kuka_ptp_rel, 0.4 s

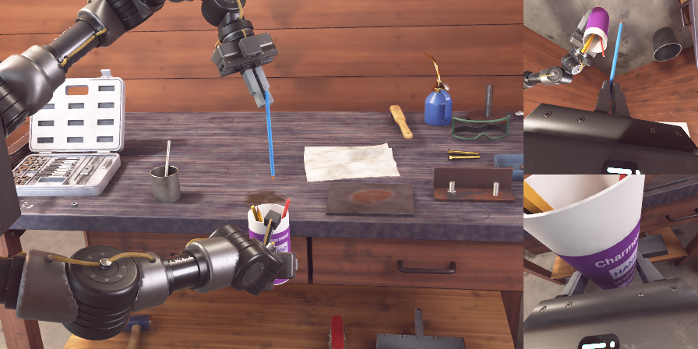R joints 70 -11 -84 43 -37 20 -130, 587 249 865, -2 86 -50, 100 2 0, 76. L joints 128 59 -104 98 -66 25 84, 575 348 1166, 41 -45 -79, 81 59 8, 6. Torso joints 695. Camera 796 -956 1609, -16 90 -41, 99 15 -6

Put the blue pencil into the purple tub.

R: PTP_REL {A1 -0.01, A2 0.04, A3 0.03, A4 0.17, A5 0.00, A6 -0.14, A7 0.03}
R: GRIP(69.8)
L: PTP_REL {A1 -6.04, A2 -4.07, A3 5.22, A4 3.51, A5 5.94, A6 -5.97, A7 19.77}
L: GRIP(0.0)
